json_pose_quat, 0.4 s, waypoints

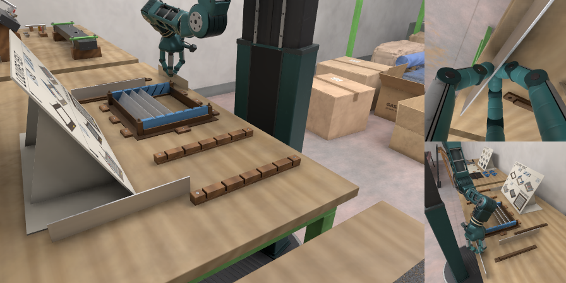R -22 -393 35, -4 -14 -99, 96 -27 0, 0, tips 0 -10 152, 5 3 151, -5 3 151. Base. Camera 794 558 399, -66 -59 -47, -67 74 1
{"arm": {"position": [-0.022, -0.393, 0.035], "rotation": [0.045, 0.794, 0.603, -0.060], "gripper": 0.000, "thumb": [0.000, -0.010, 0.152], "index": [0.005, 0.003, 0.151], "middle": [-0.005, 0.003, 0.151]}, "base": [0.000, 0.000, 0.000]}

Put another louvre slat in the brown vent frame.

{"arm": {"position": [-0.022, -0.393, 0.060], "gripper": 0.031, "thumb": [0.000, 0.016, 0.134], "index": [-0.024, -0.014, 0.124], "middle": [0.024, -0.014, 0.124]}, "base": [0.000, 0.000, 0.001]}
